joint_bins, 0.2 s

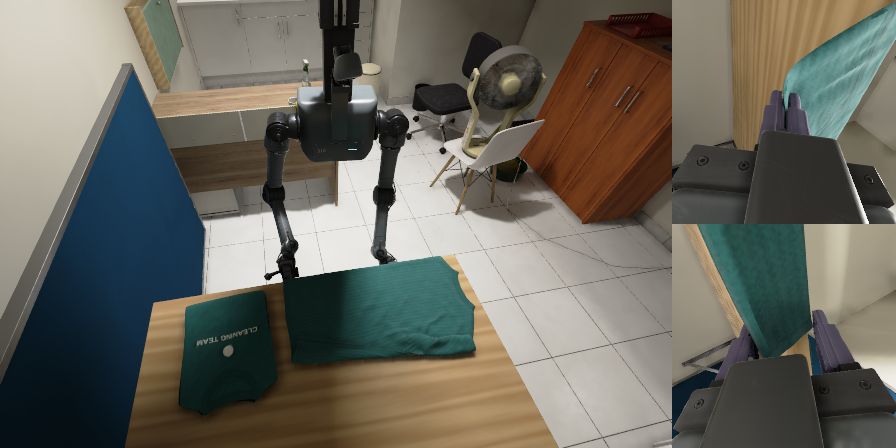R joints 1 13 -20 75 27 46 -67, 577 -236 741, 84 10 53, -53 -6 85, 60. L joints 12 -5 -2 28 38 81 120, 517 253 597, 84 9 53, -53 -5 85, 7. Torso joints 254. Base. Camera 1256 -118 1838, -66 6 -75, 9 100 1

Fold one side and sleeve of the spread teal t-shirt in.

127 128 128 129 128 128 128 150 128 128 128 128 128 128 128 11 128 128 128 128
